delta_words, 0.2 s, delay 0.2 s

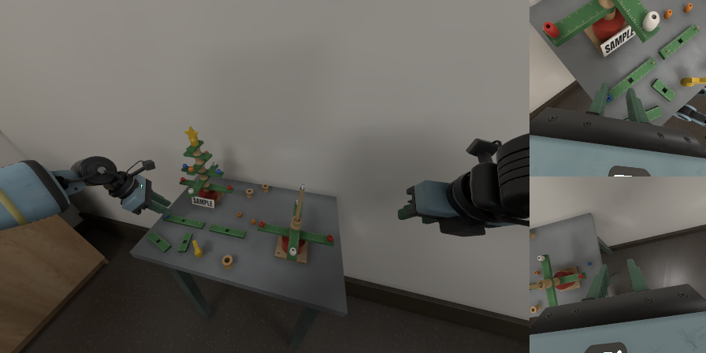R 309 286 233, 13 87 47, 97 -1 -24, 34. L -320 436 389, 45 87 22, 44 0 -90, 32. Base. Head 0 38. Camera 1298, 0 62 79, 100 0 0

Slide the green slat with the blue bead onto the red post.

R right 0 tipaway 0 L right 6 up 7 cw 17 open 5
